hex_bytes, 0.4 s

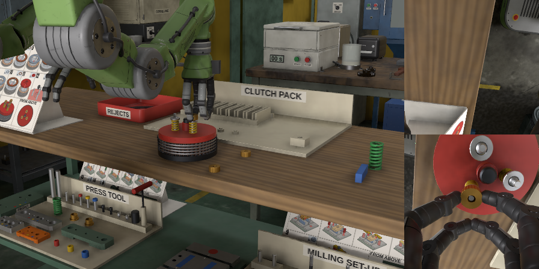R -10 296 1204, 0 100 0, 29 0 96, 19, tips 18 -17 146, 18 18 146, -18 4 143, -18 -6 142. L -339 265 1328, 0 100 0, -48 0 -88, 126, tips 18 91 135, 18 -91 136, -18 -90 136, -18 91 136. Base. Camera 1302, 0 28 96, 100 2 0

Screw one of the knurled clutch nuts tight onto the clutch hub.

8057F67FC8067FF86EFA980088777B80076572E80077375280089276180080080080080080000B800800800800800800800800800800800800800800800
